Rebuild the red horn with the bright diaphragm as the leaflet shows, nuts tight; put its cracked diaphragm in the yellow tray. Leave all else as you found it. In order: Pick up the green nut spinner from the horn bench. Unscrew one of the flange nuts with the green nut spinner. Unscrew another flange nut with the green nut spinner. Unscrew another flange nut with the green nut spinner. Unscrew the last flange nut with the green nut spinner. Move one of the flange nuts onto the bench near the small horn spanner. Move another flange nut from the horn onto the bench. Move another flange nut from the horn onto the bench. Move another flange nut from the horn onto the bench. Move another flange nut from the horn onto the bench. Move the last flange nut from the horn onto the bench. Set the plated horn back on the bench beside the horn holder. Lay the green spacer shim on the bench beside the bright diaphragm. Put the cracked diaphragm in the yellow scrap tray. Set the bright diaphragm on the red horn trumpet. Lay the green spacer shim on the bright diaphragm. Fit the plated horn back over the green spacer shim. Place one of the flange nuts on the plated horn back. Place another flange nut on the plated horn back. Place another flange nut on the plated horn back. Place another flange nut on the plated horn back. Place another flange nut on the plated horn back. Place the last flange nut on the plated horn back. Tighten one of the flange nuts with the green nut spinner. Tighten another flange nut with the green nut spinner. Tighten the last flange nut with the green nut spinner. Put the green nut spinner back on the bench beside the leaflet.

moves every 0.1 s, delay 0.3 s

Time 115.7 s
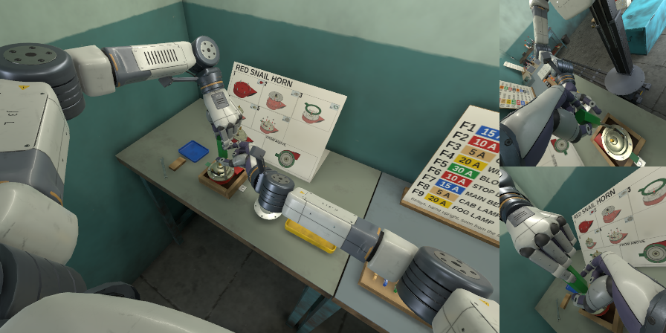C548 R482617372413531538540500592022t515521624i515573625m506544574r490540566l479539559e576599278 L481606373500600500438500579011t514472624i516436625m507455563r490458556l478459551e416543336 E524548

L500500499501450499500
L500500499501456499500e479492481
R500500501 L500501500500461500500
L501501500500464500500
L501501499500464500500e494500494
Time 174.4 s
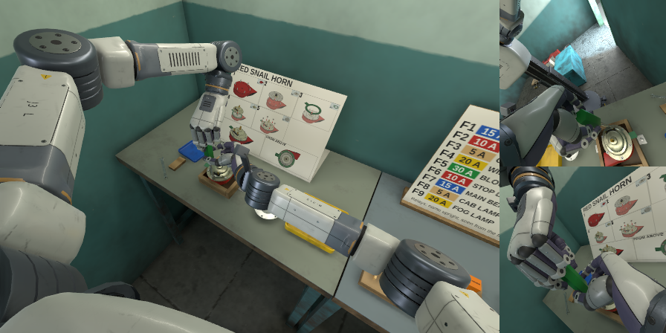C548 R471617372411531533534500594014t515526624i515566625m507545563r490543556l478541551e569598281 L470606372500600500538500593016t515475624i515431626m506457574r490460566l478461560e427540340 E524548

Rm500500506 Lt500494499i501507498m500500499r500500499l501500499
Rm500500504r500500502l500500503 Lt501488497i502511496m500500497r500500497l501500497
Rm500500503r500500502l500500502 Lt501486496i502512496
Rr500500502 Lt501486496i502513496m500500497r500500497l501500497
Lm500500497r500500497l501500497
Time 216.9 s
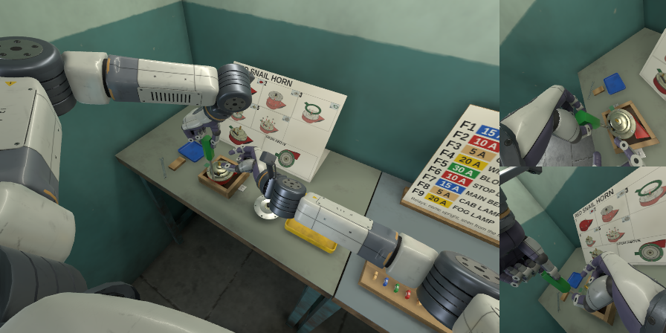C548 R485617366411531533534500594022t515521624i515573625m506543574r490540566l479539560e583598276 L470606372500600501591500458012t515473624i515437626m507455563r490458556l478458551e416541336 E524548

L501500500499505500500
L501500500499510500500
L500500500500511500500
L499500500500508500500
L499499500500504500500
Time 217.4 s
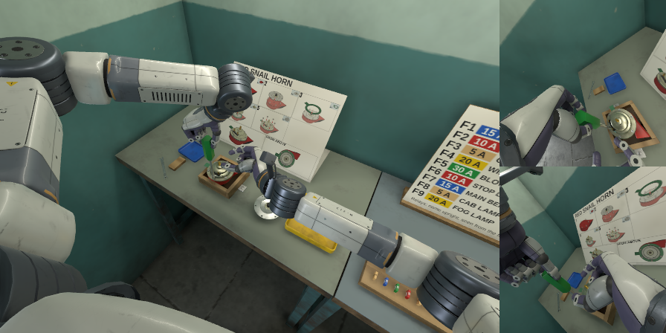C548 R485617366411531533534500594022t515521624i515573625m506543574r490540566l479539560e583598276 L470606372500600500590500456012t515473624i515437626m507455563r490458556l478458551e416541336 E524548

L500498500
L501497500
L500496500
hold
L500498500
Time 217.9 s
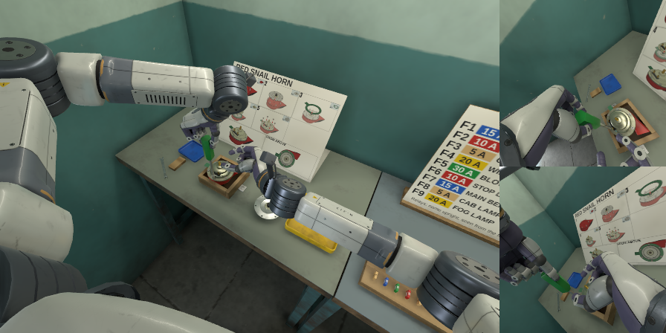C548 R485617366411531533534500594022t515521624i515573625m506543574r490540566l479539560e584598276 L470606372500600500585500447012t515473624i515437626m507455563r490458556l478458551e414541335 E524548

hold
hold
hold
hold
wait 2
L500500499
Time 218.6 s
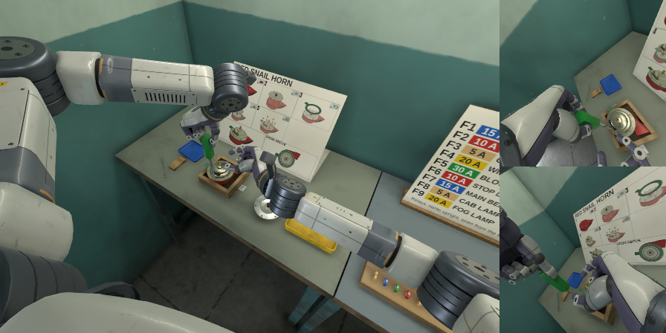C548 R485617366411531533534500594022t515521624i515573625m506543574r490540566l479539560e584598276 L470605372500600500585500447012t515473624i515437626m507455563r490458556l478458551e414541335 E524548

hold
R500500501 L500499500
hold
R499500501
R498500502 L500498500
R498500502500501500500 L500497500
R498499503 L500495500
R498500503 L500493499500503500500e497493498
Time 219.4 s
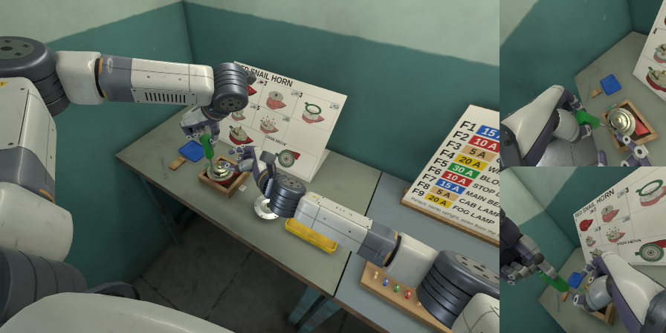C548 R485617367411531533534500594022t515521624i515573625m506543574r490540566l479539560e583598276 L470605372500600500585500447012t515473624i515437626m507455563r490458556l478458551e414541335 E524548

R498500503 L498492499500514500500
R498500503 L496493498500528500500
R497500503 L495496499500543500500
R497500503500501500500 L495498501500553499500e453505469
R497500504 L495500503500558499500e452506463
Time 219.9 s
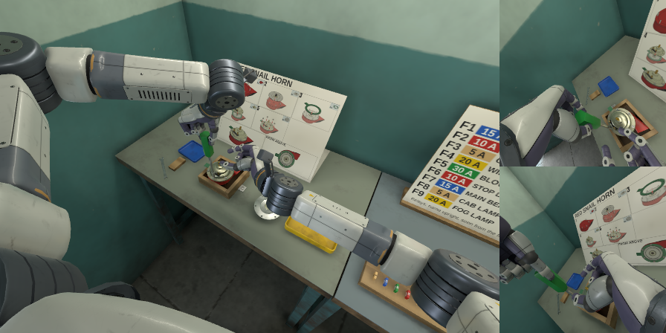C548 R484617368411531533535500594022t515521624i515573625m506543574r490540566l479539560e581598277 L469602372500600500577500437012t515473624i515437626m507455563r490458556l478458551e412539333 E524548

R497500504 L496500503501558499500
R497500504 L498499503501554499500
R498500503 L498499503500548499500
R499500503500501500500 L498500503500545500500
R499500503 L498500503500542499500
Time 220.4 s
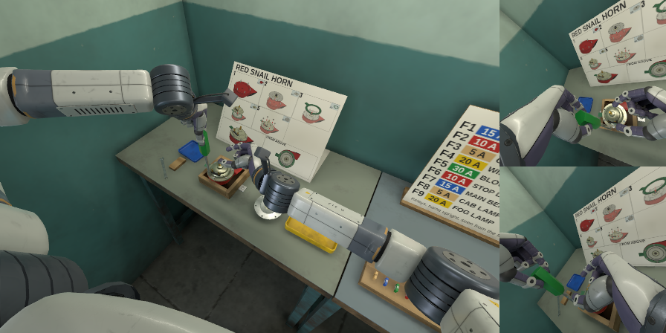C548 R483617370411531534536500593022t515521624i515573625m506543574r490540566l479539560e579598278 L468601373500600500494500400012t515473624i515437626m507455563r490458556l478458551e391542318 E524548

R498500502 L498500503500540499500
R498500502 L498500503500539499500
R498500502 L498500503500540500500
R499500503 L499499503500540500500e510496512
R499500503 L499499503500543499500
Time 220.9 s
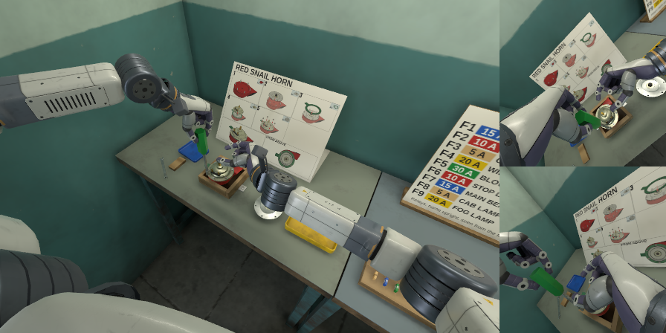C547 R482617372412531535537500593022t515521624i515573625m506543574r490540566l479539560e578598279 L467601374500600499426499432012t515473624i515437626m507455563r490458556l478458551e383545309 E524548

R499500503 L499499503500547499500
R498500502500501500500 L499500503500551499500
R499500503 L499500504500555500500
R499501502 L499500504500558500500
R499500502 L499501504500559500500
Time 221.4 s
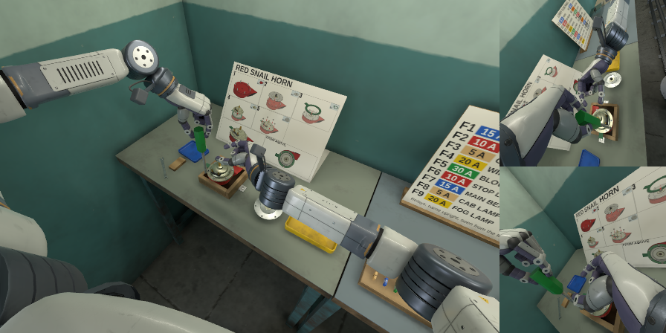C547 R481617373412531535537500593022t515521624i515573625m506543574r490540566l479539560e576598279 L466601376500600499400500502012t515473624i515437626m507455563r490458556l478458551e389545316 E524548

R499500501 L499502504500559500500e552497532
L498502505500560501500e552493526
L499502505501556501500e546495521
R500499500 L500502504500543501500e533499513
L500501502500528502500e520497506
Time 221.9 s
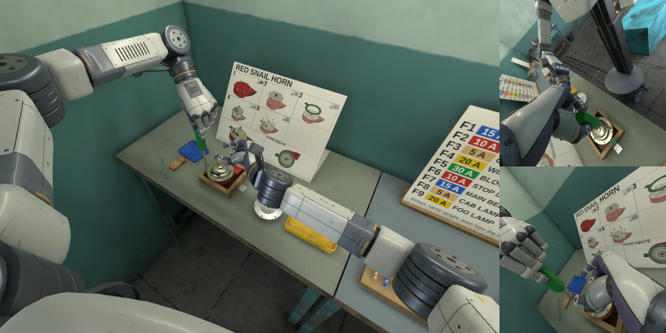C548 R480617374412531536538500593022t515521624i515573625m506543574r490540566l479539560e575598280 L465602378501600499450501586012t515473624i515437626m507455563r490458556l478458551e410546333 E524548

L499501501501513502500
hold
hold
hold
L500501501499500500500
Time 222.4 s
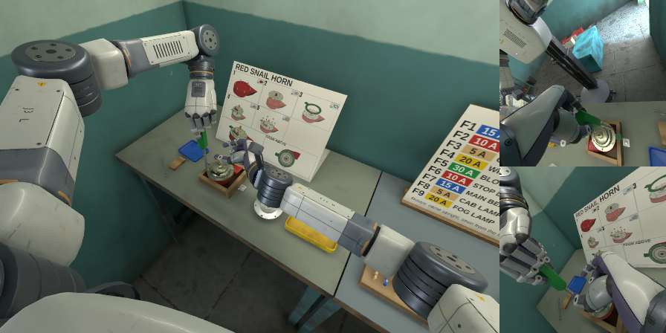C548 R480616374412531536538500593022t515521624i515573625m506543574r490540566l479539560e575598280 L465602379500600500503500600012t515473624i515437626m507455563r490458556l478458551e425544339 E524548

L500503502
L500503502499499499500
hold
hold
hold
hold
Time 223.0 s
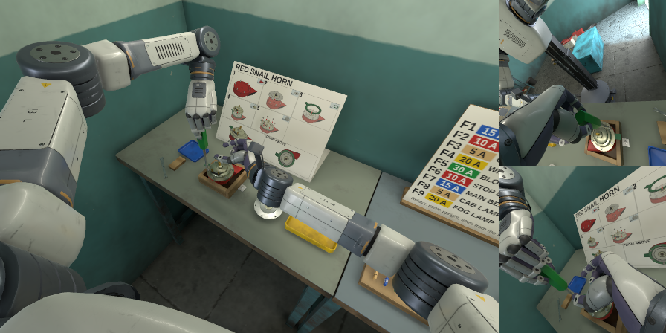C548 R480616374412531536538500593022t515521624i515573625m506543574r490540566l479539560e575597280 L465603380500600499502501600012t515473624i515437626m507455563r490458556l478458551e426544340 E524548

hold
L500501500
L500502500
L500503500
L500503500
L501502500
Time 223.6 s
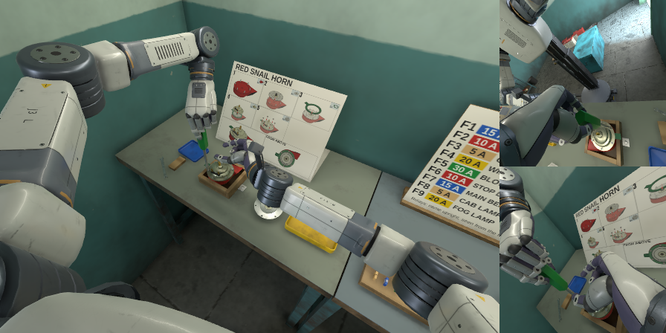C548 R480616374412531536538500593022t515521624i515573625m506543574r490540566l479539560e575597280 L465604380500600499502501600012t515473624i515437626m507455563r490458556l478458551e426544340 E524548

hold
hold
hold
hold
hold
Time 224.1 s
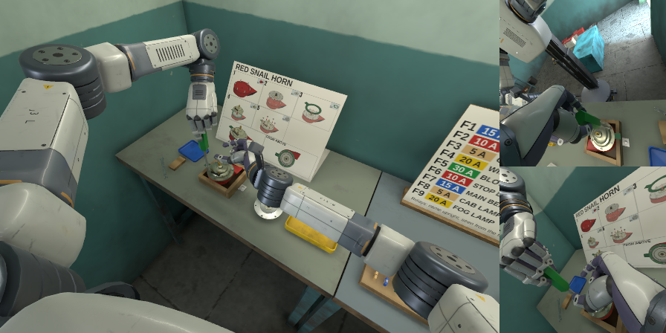C548 R480616374412531536538500593022t515521624i515573625m506543574r490540566l479539560e575597280 L465605380500600499502501600012t515473624i515437626m507455563r490458556l478458551e426545340 E524548

hold
L500500500
hold
hold
L500502500
L500503500
L500503500
L500502500
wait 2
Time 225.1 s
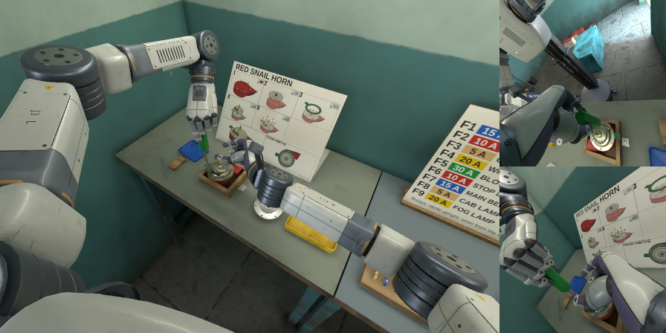C548 R480616374412531536538500593022t515521624i515573625m506543574r490540566l479539560e575597280 L465606380500600499502501600012t515473624i515437626m507455563r490458556l478458551e426545340 E524548

L500500500500491500500t502484496i502515495r500499500
L501500500500479500500t503481495i503518494
L500501500501464500500t503481494
L501501500501452500500i503519493e466499487
L500500500500446500500
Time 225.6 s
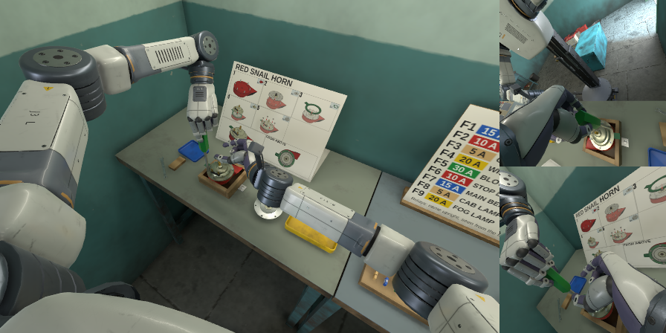C548 R480616374412531536538500593022t515521624i515573625m506543574r490540566l479539560e574597280 L465606380500600499494501600012t515473624i515437626m507455563r490458556l478458551e425546340 E524548

L501500501500445500500
L501500501500445500500
L501500501501445500500e456496470
L500500501501445500500
L500500501501445499500
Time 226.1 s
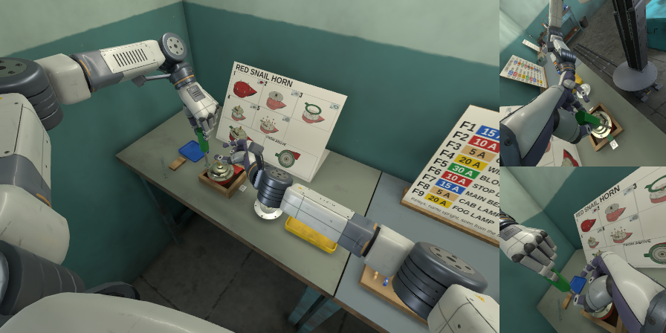C548 R480617374412531536538500593022t515521624i515573625m506543574r490540566l479539560e575598280 L466606380500600500420500560011t516473624i515438626m507455563r490457556l478458551e409547332 E524548

L500500501501450499500
L500500501501456499500
L501500501500459500500
L501500501500460500500
L500500501500461500500e495496494
